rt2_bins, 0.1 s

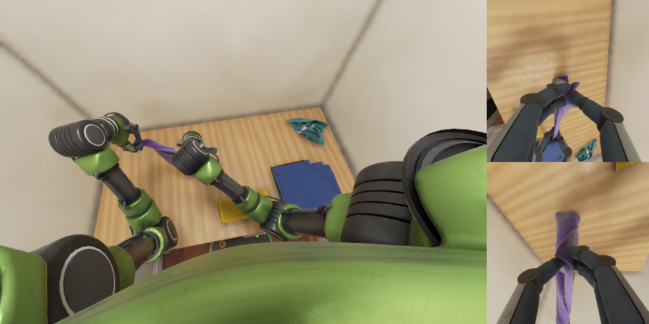R 460 124 1111, 26 28 -92, -95 25 -19, 0, tips 0 -5 146, 12 4 146, -12 5 147. L 503 284 1186, 23 0 -97, 95 -23 22, 0, tips 0 9 145, 12 -4 147, -12 -7 145. Base. Head -12 64. Camera 94 -11 1722, 43 -9 -90, -21 -98 0

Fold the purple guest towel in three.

0 133 125 137 123 127 130 255 128 128 128 128 128 128 128 128 128 130 127 132 129 125 126 255 128 128 128 128 128 128 128 128 128 128 128 128 128 128
